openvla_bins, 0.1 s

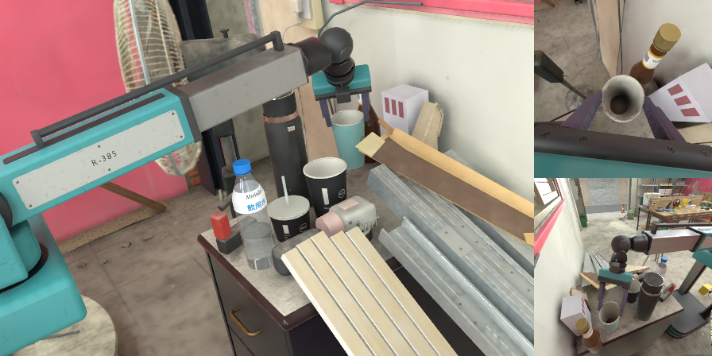R 200 -150 1417, 21 47 85, 98 -14 -16, 82. Camera 718, -17 -87 -45

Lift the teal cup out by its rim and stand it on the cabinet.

129 134 131 128 128 128 159
